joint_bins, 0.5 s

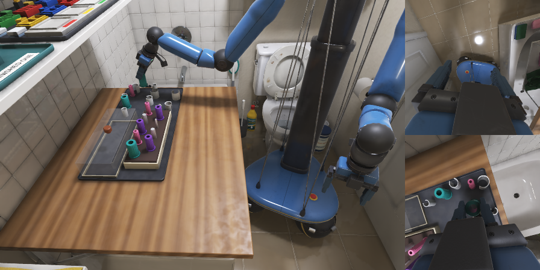R joints 75 28 87 0 -84 0, 244 -811 132, 14 -48 -87, -96 -27 0, 35. L joints -9 15 98 0 -113 9, 510 150 55, 0 0 -100, 0 -100 0, 94. Torso joints 668. Camera 1078 -10 683, -66 -37 -66, -46 89 -4

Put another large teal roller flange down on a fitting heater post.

90 116 169 128 100 127 87 128 128 128 128 128 128 255 128
